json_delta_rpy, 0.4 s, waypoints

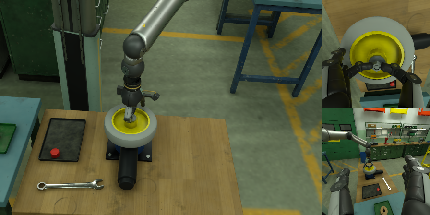R 558 -124 552, 2 100 -7, 100 -1 8, 126, tips 0 -75 145, 23 74 147, 0 74 147, -23 74 147. L 463 452 172, -1 1 -100, 100 -2 -1, 14, tips 0 18 129, 23 -78 145, 0 -14 130, -23 -78 145. Camera 1364 672 1108, -72 -9 -69, -21 97 9

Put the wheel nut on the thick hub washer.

{"right": {"position": {"x": 0.3, "y": 0.2, "z": -0.1}}, "left": {"position": {"x": 3.2, "y": -0.1, "z": -0.2}, "rotation": {"roll": -0.3, "pitch": 0.3, "yaw": -49.3}, "grip": 0.00, "thumb": {"thumb_x": 0.0, "thumb_y": -5.0, "thumb_z": -2.6}, "index": {"index_x": 0.0, "index_y": -0.4, "index_z": 0.3}, "middle": {"middle_x": 0.0, "middle_y": 9.9, "middle_z": -5.3}, "ring": {"ring_x": 0.0, "ring_y": -0.1, "ring_z": -0.1}}}
